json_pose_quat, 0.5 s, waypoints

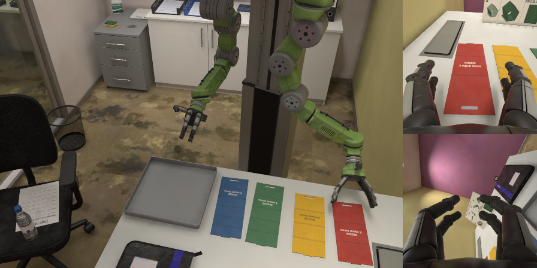R 481 -75 323, 92 39 3, 13 -25 -96, 35, tips 18 -26 147, 18 26 146, -18 26 147, -18 -26 146. L 251 541 81, 82 36 -45, 41 -91 1, 126, tips 18 74 147, 18 -74 147, -18 -74 147, -18 74 147. Base. Camera 1363 602 1250, -63 -44 -64, -55 83 -2
{"right": {"position": [0.481, -0.075, 0.323], "rotation": [0.534, -0.630, 0.299, -0.479], "gripper": 0.035, "thumb": [0.018, -0.026, 0.147], "index": [0.018, 0.026, 0.146], "middle": [-0.018, 0.026, 0.147], "ring": [-0.018, -0.026, 0.146]}, "left": {"position": [0.251, 0.541, 0.081], "rotation": [0.106, -0.833, -0.178, -0.513], "gripper": 0.126, "thumb": [0.018, 0.074, 0.147], "index": [0.018, -0.074, 0.147], "middle": [-0.018, -0.074, 0.147], "ring": [-0.018, 0.074, 0.147]}, "base": [0.000, 0.000, 0.000]}

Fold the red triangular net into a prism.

{"right": {"position": [0.465, 0.025, 0.353], "rotation": [0.679, -0.642, 0.078, -0.347], "gripper": 0.036, "index": [0.018, 0.026, 0.147], "ring": [-0.018, -0.026, 0.147]}, "left": {"rotation": [0.107, -0.834, -0.177, -0.512]}}
